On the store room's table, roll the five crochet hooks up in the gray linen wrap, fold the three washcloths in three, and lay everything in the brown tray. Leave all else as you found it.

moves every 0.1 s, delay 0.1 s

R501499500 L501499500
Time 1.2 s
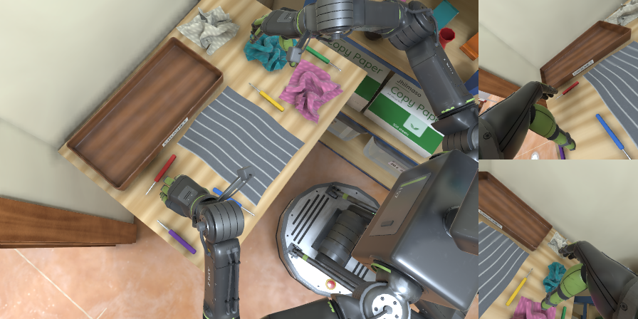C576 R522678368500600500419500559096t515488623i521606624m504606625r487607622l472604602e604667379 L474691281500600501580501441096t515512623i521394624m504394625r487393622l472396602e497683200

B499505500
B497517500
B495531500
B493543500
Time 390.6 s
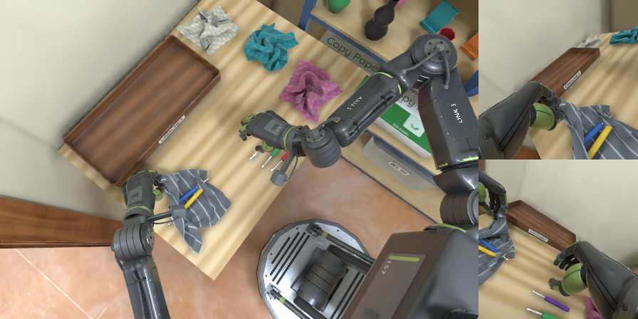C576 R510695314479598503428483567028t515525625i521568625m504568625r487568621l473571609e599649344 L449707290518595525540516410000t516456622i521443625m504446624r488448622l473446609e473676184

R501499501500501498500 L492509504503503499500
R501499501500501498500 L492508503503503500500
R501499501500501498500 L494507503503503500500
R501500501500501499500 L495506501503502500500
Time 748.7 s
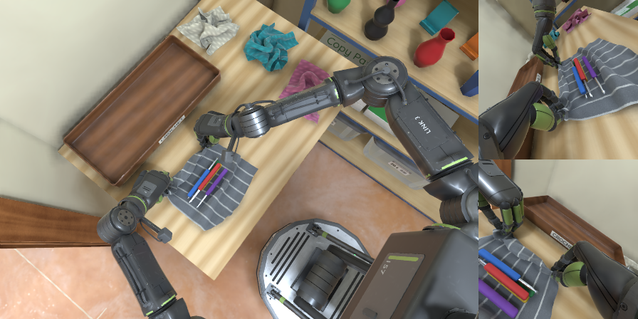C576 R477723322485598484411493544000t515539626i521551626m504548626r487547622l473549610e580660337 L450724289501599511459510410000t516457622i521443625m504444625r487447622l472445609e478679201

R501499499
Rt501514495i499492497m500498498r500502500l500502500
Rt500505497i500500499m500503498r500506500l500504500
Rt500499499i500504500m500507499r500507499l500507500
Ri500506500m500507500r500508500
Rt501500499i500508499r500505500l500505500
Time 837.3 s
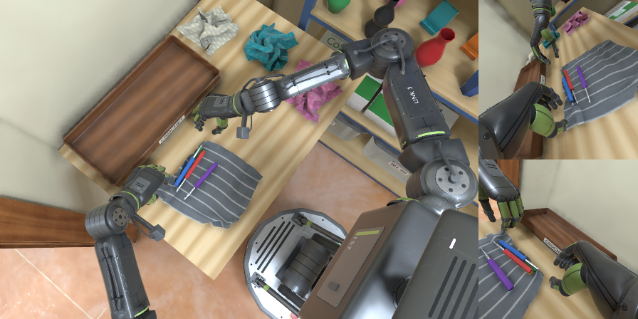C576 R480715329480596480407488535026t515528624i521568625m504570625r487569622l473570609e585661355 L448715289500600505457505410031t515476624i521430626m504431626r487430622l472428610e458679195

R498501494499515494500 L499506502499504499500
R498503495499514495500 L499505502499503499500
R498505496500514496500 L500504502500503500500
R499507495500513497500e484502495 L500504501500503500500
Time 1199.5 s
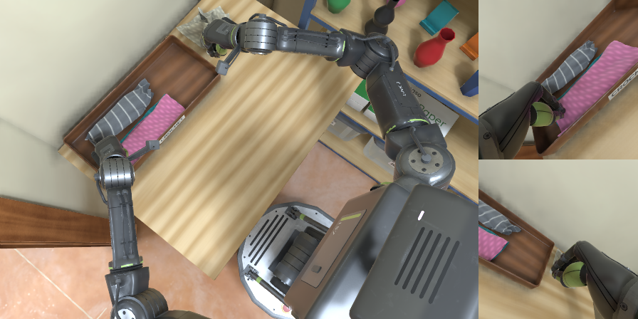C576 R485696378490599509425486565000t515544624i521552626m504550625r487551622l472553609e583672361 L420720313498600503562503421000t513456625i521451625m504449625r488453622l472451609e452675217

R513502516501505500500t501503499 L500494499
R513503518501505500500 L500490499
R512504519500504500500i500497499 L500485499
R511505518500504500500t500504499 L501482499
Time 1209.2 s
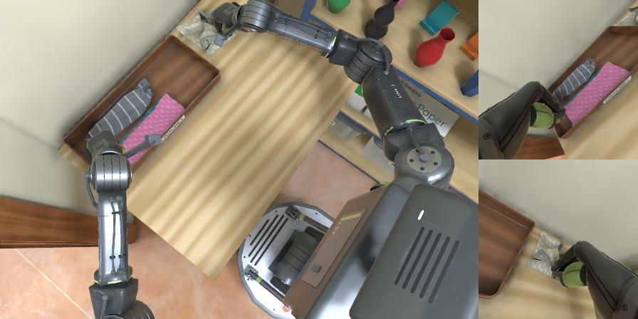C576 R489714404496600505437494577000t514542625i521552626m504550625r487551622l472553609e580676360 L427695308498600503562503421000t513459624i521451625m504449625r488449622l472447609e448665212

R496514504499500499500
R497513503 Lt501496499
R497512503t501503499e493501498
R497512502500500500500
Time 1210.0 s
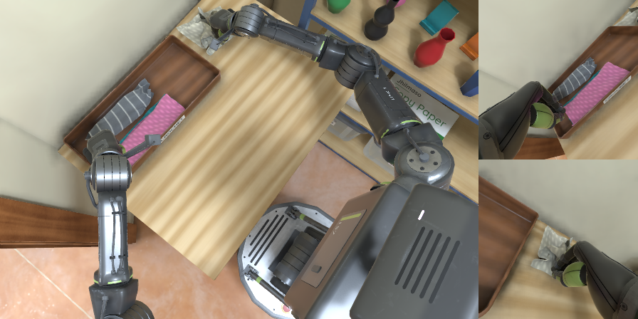C576 R487726408498600503437496577000t514544624i521551626m504549625r487547622l472549609e575679358 L427695308498600503562503421000t513459624i521451625m504449625r488449622l472447609e448665211

R501504499
R501502499 Lt501496499
R501500499
hold
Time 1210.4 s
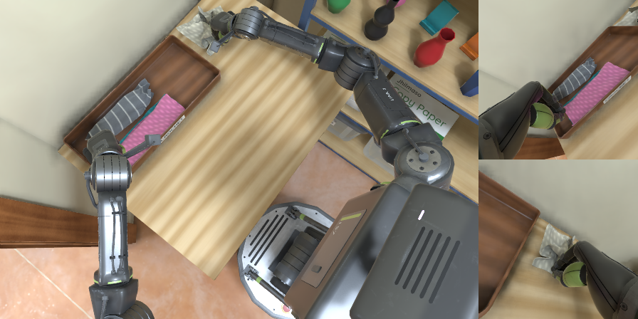C576 R487727408498600503437496577000t514545624i522552626m504549625r487547622l473549609e575680357 L427695308498600503562503421000t513459624i521451625m504449625r488449622l472447609e448665211

R500499498
Lt501497499
hold
hold
Lt501496499
hold
hold
R500499499 Li501498500
Lt501497499
hold
hold
Lt501496499
Li500498500
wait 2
R502498497 Lt501497499
R504498496
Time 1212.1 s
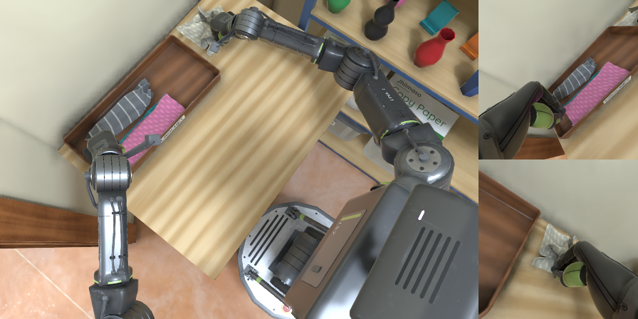C576 R487728408498600503437496577000t514544624i522552626m504549625r487547622l473549609e574680357 L427695308498600503562503421000t513459624i522451625m504449625r488449622l472447609e448665211

R506499496500501500500
R507499495 Lt501496499
R509499494
R509498493
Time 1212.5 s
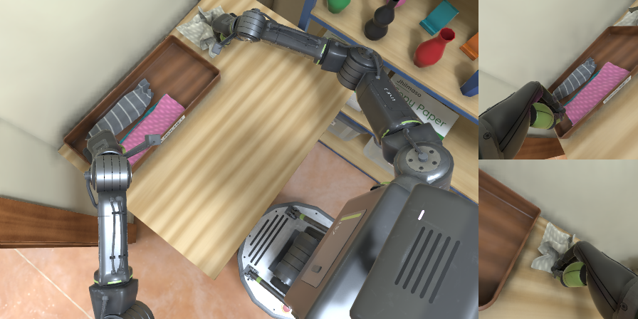C576 R489728406498600503437496578000t514545624i522552626m504549625r487547622l473549609e577680358 L427695308498600503562503421000t513459624i522451625m504449625r488449622l472447609e448665211

R509498493
R510499493 Lt501497499
R510499492
R511498492
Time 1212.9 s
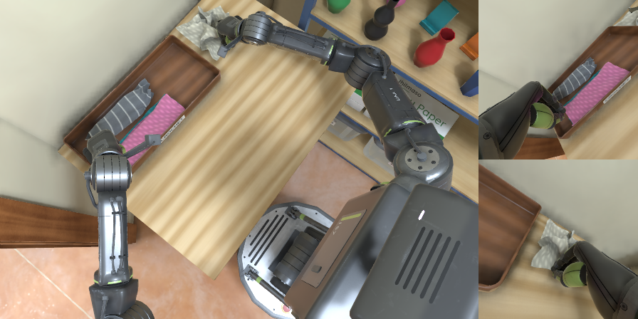C576 R492728404497600503437496578000t514545624i522552626m504549625r487547622l473549609e582681358 L427695308498600503562503421000t513459624i522451625m504449625r488449622l472447609e448665211

R511499491500501500500 Lt501496499
R512499491
R511498491
R512498492
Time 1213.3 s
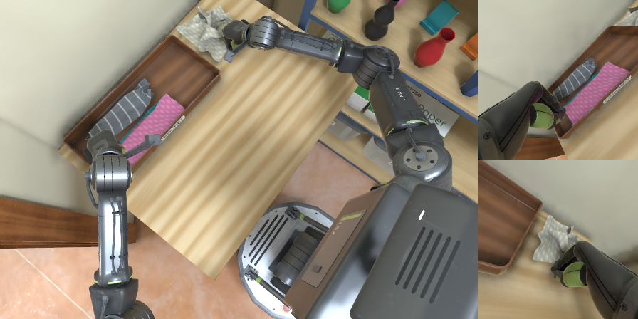C576 R497728400497600503438496578000t514545624i522552626m504549625r487547622l473549609e588681358 L427695308498600503562503421000t513459624i522451625m504449625r488449622l472447609e448665211

R512499492t501503500i499496499m501500500r500504500l500504500 Lt501497499
R512499492t501501500i500498499
R511499491499501500500t501501499
R511498491t500501499i500498499m500500499 Lt501496499
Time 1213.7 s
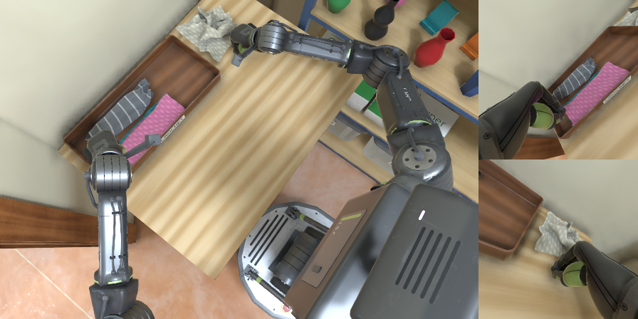C576 R503728397497600503438496579000t514542625i522551626m504550625r487550622l473552609e595680358 L427695308498600503562503421000t513459624i522451625m504449625r488449622l472447609e448665211

R511498491t500502499e511495501
R511499492
R510498492t501504499
R510499492 Lt501497499
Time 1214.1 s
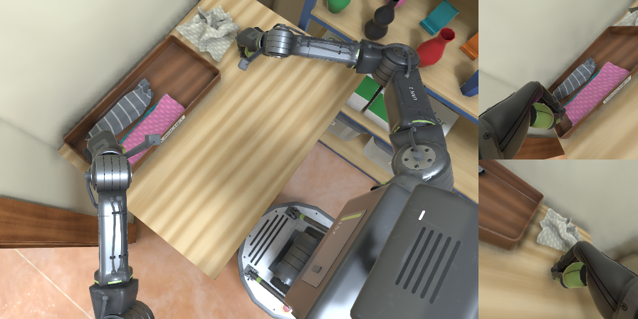C576 R507728394497600502439496579000t514541625i521549625m504550625r487551622l473553609e600679359 L427695308498600503562503421000t513459624i522451625m504449625r488449622l472447609e448665212

R510499493500501499500m500499500
R509499494
R508498494i500501500
R507498494t501503499 Lt501496499
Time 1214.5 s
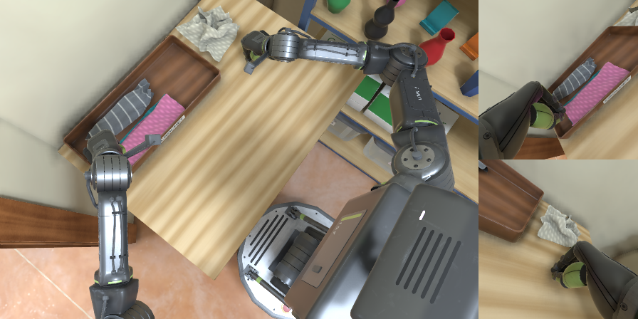C576 R511728391498600502439497580000t514541625i521549625m504550625r487551622l473553609e604678358 L427695308498600503562503421000t513459624i522451625m504449625r488449622l472447609e448665212

R506499494
R505499496
hold
Lt501497499
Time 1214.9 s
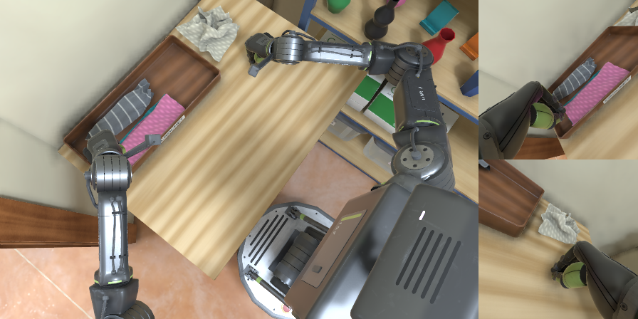C576 R513728390498600502440497580000t514540625i521549625m504550625r487551622l473553609e606677358 L427695308498600503562503421000t513459624i522451625m504449625r488449622l472447609e448665212

Ri501502500
Rt500503498
Lt501496499
hold
Rt501505499i500501500
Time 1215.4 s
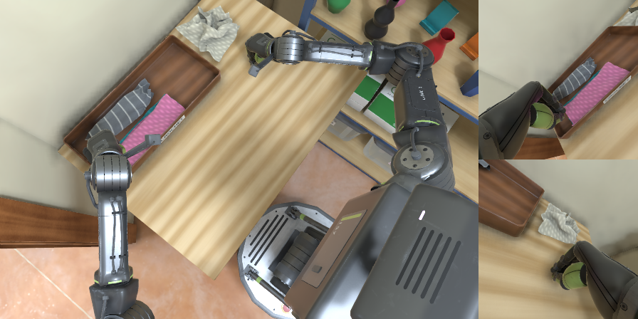C576 R514728390498600502440497580000t514540624i522549625m504550625r487551622l473553609e606677358 L427695308498600503562503421000t513459624i522451625m504449625r488449622l472447609e448665212

hold
Lt501497499
hold
Rt500504498
Ri500502500
Lt501496499
hold
hold
hold
Lt501497499
hold
hold
Lt501496499
hold
hold
hold
Lt501497499
hold
hold
hold
Lt501496499
hold
hold
Ri501502500
Lt501497499
hold
hold
Ri500502500
Lt501496499
hold
hold
hold
Lt501497499
hold
hold
hold
Lt501496499
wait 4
Lt501497499
hold
hold
hold
Lt501496499
hold
hold
hold
Lt501497499
hold
hold
hold
Lt501496499
hold
hold
hold
Lt501497499
hold
hold
Ri501502500
Rt500503499 Lt501496499
R497494500
R494489502
R490488504t500504499
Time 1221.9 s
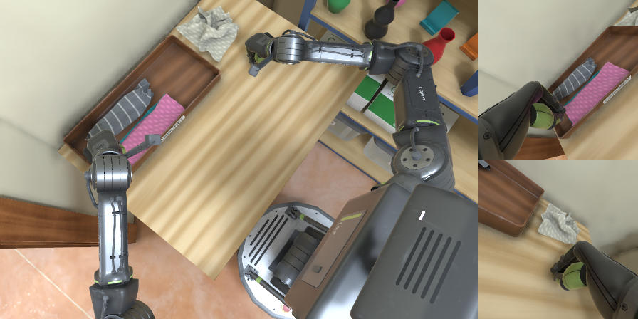C576 R513727390498600502440497580000t513541624i522549625m504550625r487551622l473553609e605677358 L427695308498600503562503421000t513459624i522451625m504449625r488449622l472447609e448665212

R489490505 Lt501497499
R486493507
R483495508i500502500
R480495510501499501500
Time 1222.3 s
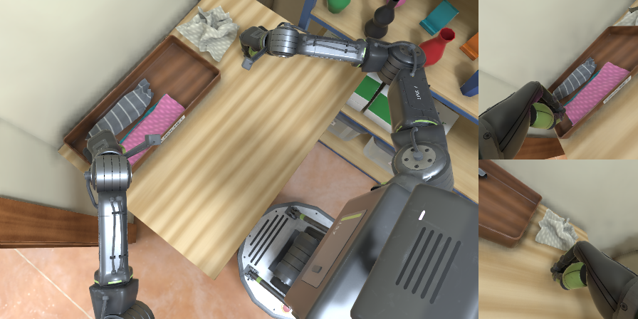C576 R508723393498600502440497580000t513541624i522549625m504550625r487551622l473553609e600678359 L427695308498600503562503421000t513459624i522451625m504449625r488449622l472447609e448665212

R478495512501498501500 Lt501496499
R477496513i500502500
R477497512500499500500
R480498510
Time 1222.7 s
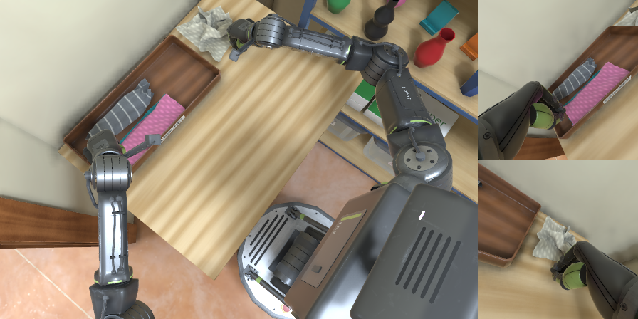C576 R499722398498600502438497578000t513541624i522549625m504550625r487551622l473553609e590679359 L427695308498600503562503421000t513459624i522451625m504449625r488449622l472447609e448665212

R484498508501499500500 Lt501497499
R487498506
R490500505
R492503504500500500500
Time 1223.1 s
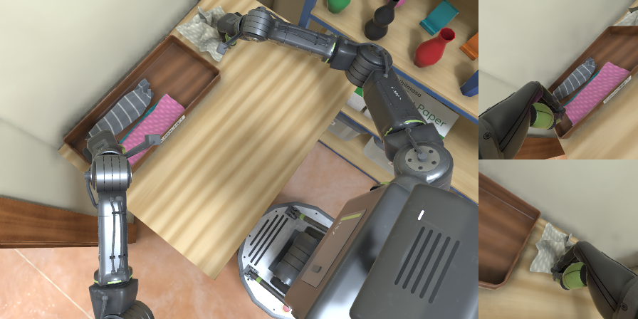C576 R491722403498600502437497577000t513541624i522549625m504550625r487551622l473553609e580679358 L427695308498600503562503421000t513459624i522451625m504449625r488449622l472447609e448665211

R493505503499500499500 Lt501496499
R495506502
R496505501
R499506500 Lt501497499
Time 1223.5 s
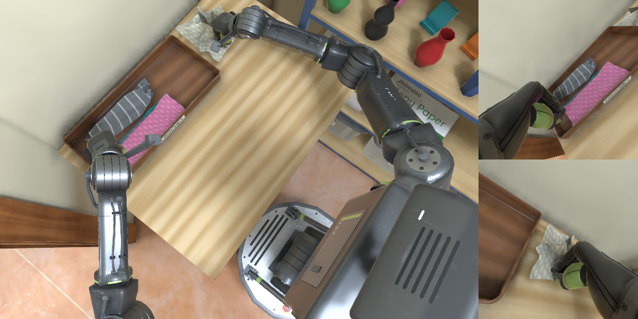C576 R488724404499600501437498578000t513541624i522549625m504550625r487551622l473553609e576680358 L427695308498600503562503421000t513459624i522451625m504449625r488449622l472447609e448665211

R500506499t501506498i500500499m500498500r500496500l500496500
R500506498t502512496i499496498m500497499
R500504498t502515495i499494498m500496499e498499500
R501502499t502515495 Lt501496499
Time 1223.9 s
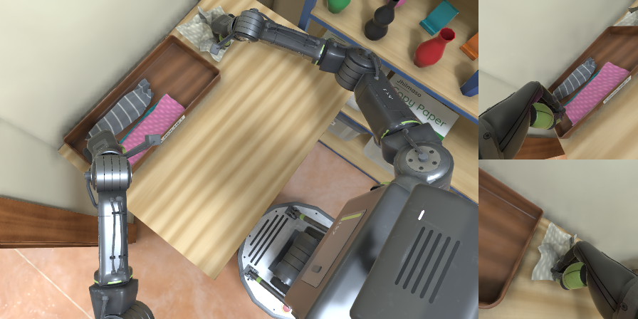C576 R487728405499600501437498578000t513542623i522548625m504549625r487548622l472550610e575680357 L427695308498600503562503421000t513459624i522451625m504449625r488449622l472447609e448665211

hold
R501501499t503514495
Ri498493497
Lt501497499
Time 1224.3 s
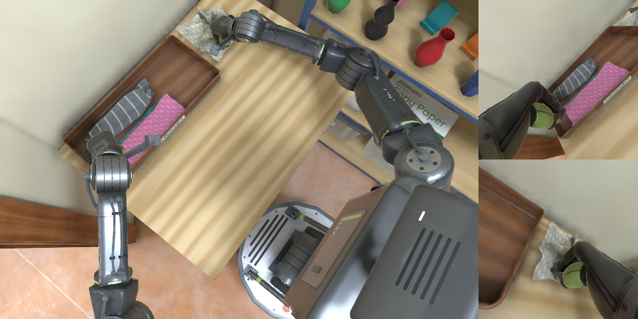C576 R487728405499600502437498577000t514544623i522549625m504548625r487547622l473549609e576680357 L427695307498600503562504421000t513459624i522451625m504449625r488449622l472447609e448665211

hold
hold
hold
Lt501496499i500499500
hold
hold
hold
Lt501497499
hold
hold
Lt501496499
hold
hold
Li501498500
Lt501497499
hold
hold
hold
Lt501496499
hold
hold
hold
Lt501497499
hold
hold
hold
Lt501496499i500498500
hold
hold
Li500498500
Lt501497499
Li500498500
hold
hold
Lt501496499
hold
hold
Li501498500
Lt501497499
hold
hold
hold
Lt501496499
hold
hold
hold
Lt501497499
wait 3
Lt501496499
hold
R502501499 Li500498500
R503501498
R504501498 Lt501497499
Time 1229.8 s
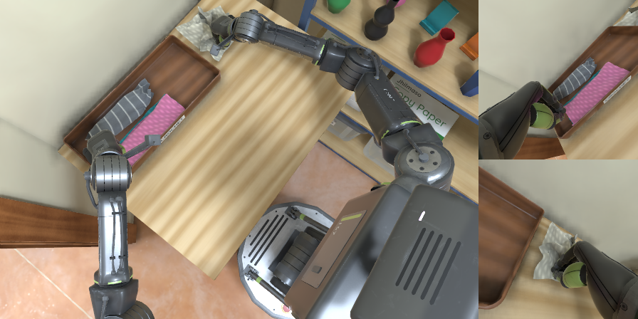C576 R487728405499600502437498577000t514544623i521550626m504548625r487547622l473549609e576680357 L427695308498600503562504421000t513459624i522452625m504449625r488449622l472447609e448665212

R506501497 Li500498500
R507501496
R507501496m501496498
R507501495 Lt501496499
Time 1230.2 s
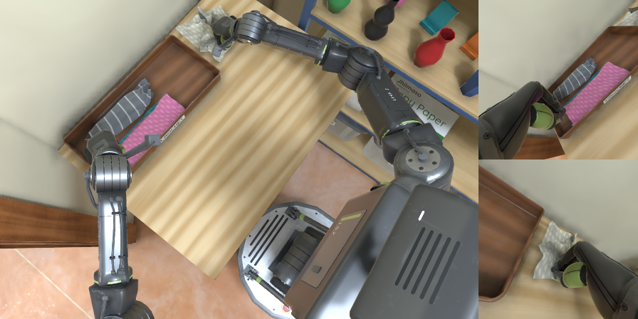C576 R489728404499600502437498577000t513544623i521551626m504549625r487547622l473549609e578680358 L427695308498600503562503421000t512459624i522452625m504449625r488449622l472447609e448665211

R508501495
R509501495m500496498
R509501495
R509501495499501500500 Lt501497499i501498500
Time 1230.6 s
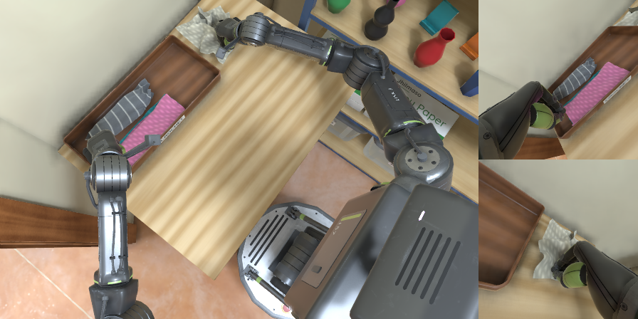C576 R492728402499600502437498578000t514544623i521551626m504549625r487547622l473549609e581681358 L427695308498600503562503421000t512459624i522452625m504449625r488449622l472447609e448665211

R509501495 Li501497500
R509501495
R509501494
R509501494 Lt501496499i500498500
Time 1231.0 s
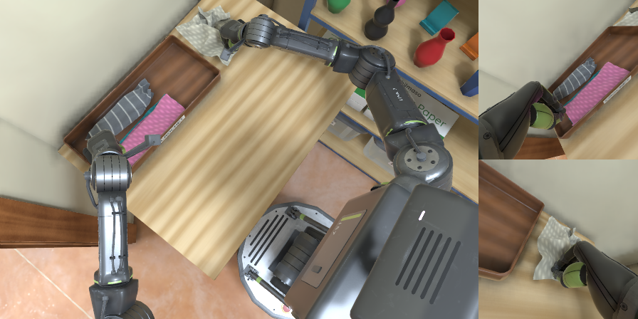C576 R495728400498600501437498578000t513545623i521551626m504549625r487547622l473549609e586681358 L427695308498600503562503421000t512459624i522452625m504449625r488449622l472447609e448665211

R509501494 Li500498500
R509501495500501499500
R509501495 Lt501497499
R508501495
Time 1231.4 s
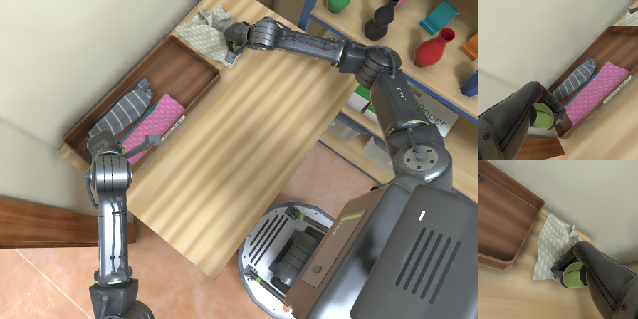C576 R498728399499600502438498578000t513545623i521551626m504549625r487547622l473549609e588681358 L427695308498600503562503421000t512459624i522452625m504449625r488449622l472447609e448665211

R508501495
R507501495
R507501496 Lt501496499
R506501496
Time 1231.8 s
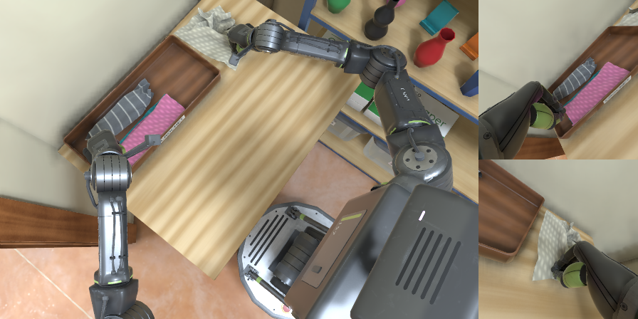C576 R501728397499600502438498578000t513545623i521551626m504549625r487547622l473549609e592680359 L427695308498600503562503421000t512459624i522452625m504449625r488449622l472447609e448665212

R505501496
R504501497 Lt501497499
R503501498
hold
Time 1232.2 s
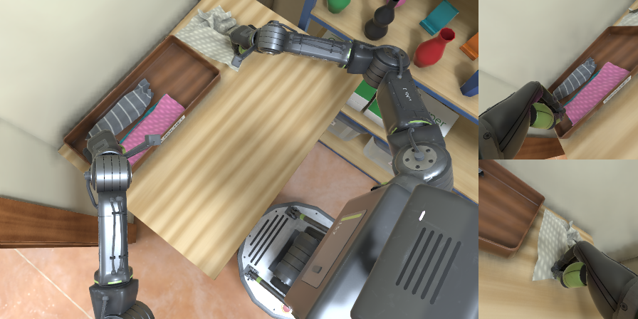C576 R502728396499600502438498578000t513545623i521551626m504549625r487547622l473549609e593680359 L427695308498600503562503421000t512459624i522452625m504449625r488449622l472447609e448665212

hold
Lt501496499
hold
hold
hold
Lt501497499
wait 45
B498500500
B489499500
B475498500
B461496501
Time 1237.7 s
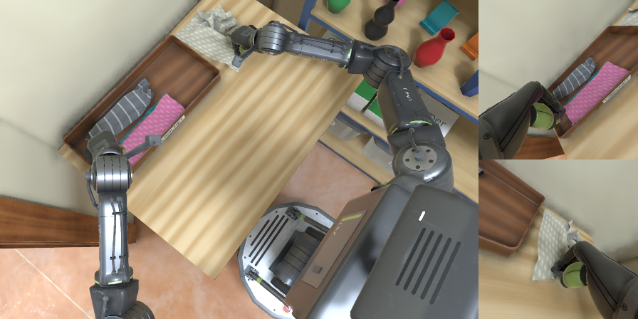C576 R504728395499600502438498578000t513545623i521551626m504549625r487547622l473549609e598680356 L428696307498600502562503421000t512459624i522452625m504449625r488449622l472447609e452665209

B451495501
B443494501
R502501499 B439494501
B440494501
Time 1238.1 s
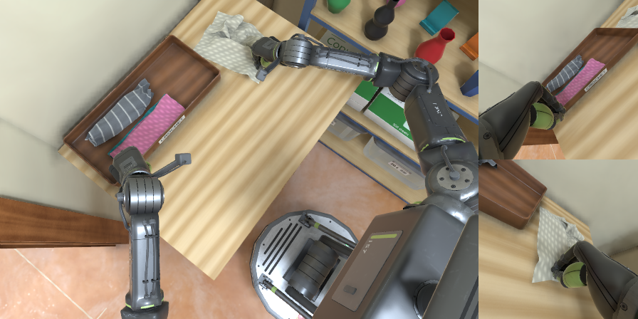C576 R524728383499600502438498578000t513545623i521551626m504549625r487547622l473549609e618680344 L448695294498600503562504422000t512459624i522452625m504449625r488449622l472447609e472665196

B444495501
B452496501
B463497501
L498501500 B477498500
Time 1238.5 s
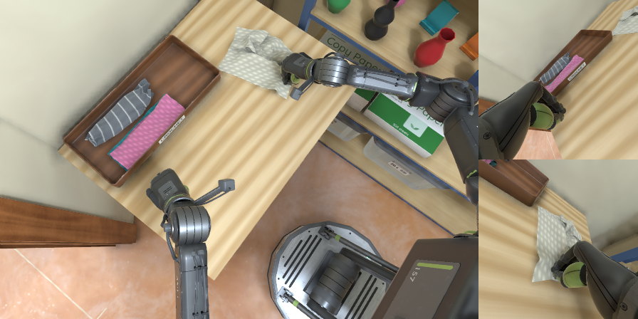C576 R543728371499600501438498578000t513545623i521551626m504549625r487547622l473549609e635681333 L468695282498600503562504422000t512459624i522452625m504449625r488449622l472447609e490665186

Rt503513496
hold
hold
Rt503513495
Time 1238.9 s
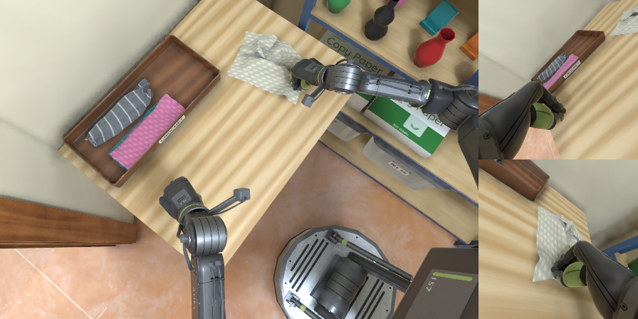C576 R546728369499600501438498578000t513545624i521550626m504549625r487547622l473549609e637680332 L470695281498600503562504422000t512459624i522452625m504449625r488449622l472447609e492665185

hold
hold
hold
Ri499490496
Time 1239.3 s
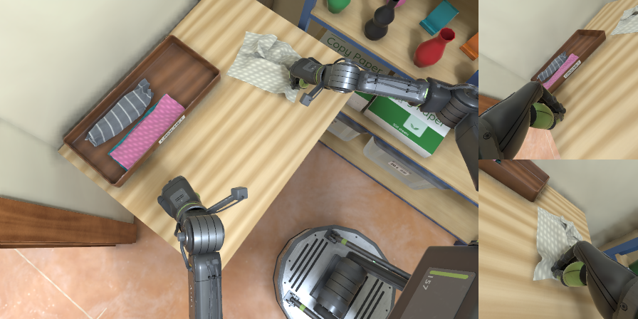C576 R546728369499600501438498578000t514546624i521551626m504549625r487547622l473549609e637680332 L470695280498600503562504422000t512459624i522452625m504449625r488449622l472447609e492665184

hold
hold
R500499499500500500500
hold
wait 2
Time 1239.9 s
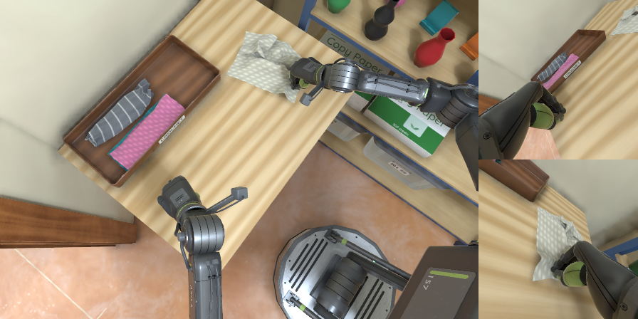C576 R546728370499600501438498578000t514546624i522551626m504549625r487547622l473549609e637680332 L470695280498600503562503422000t512459624i522451625m504449625r488449622l472447609e492665184

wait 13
Li501497501
hold
Li501498500
hold
Lt501497499i500499500
hold
Lt501496499
hold
hold
Lt501497499
hold
hold
hold
Lt501496499
hold
hold
Lt501497499
hold
hold
hold
Lt501496499
hold
hold
Lt501497499
hold
hold
hold
Lt501496499
hold
hold
Lt501497499
hold
hold
hold
hold
Lt501496499
hold
hold
Lt501497499
hold
hold
hold
hold
hold
hold
Lt501496499
hold
R501499498
R505499494 Lt501497499
R509499490500499500500
R511499488
